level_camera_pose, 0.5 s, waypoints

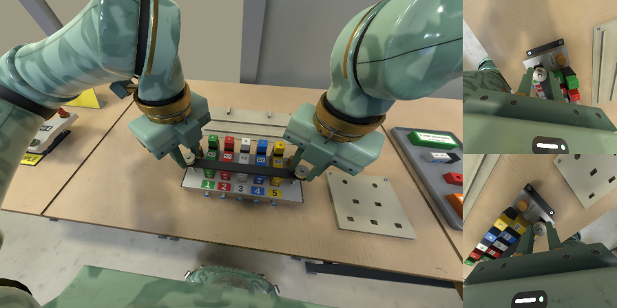R 140 265 150, 0 100 0, 77 0 -63, 25. L -89 265 180, 0 100 0, 64 0 77, 27. Base. Camera 366, 0 82 58, 100 0 0
R535566287500600500577500437025 L478566295500600500564500577027 B500500500

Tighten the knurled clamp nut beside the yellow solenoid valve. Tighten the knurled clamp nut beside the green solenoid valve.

R535566287500600500564500423000 L478566295500600500578500563000 B501501500
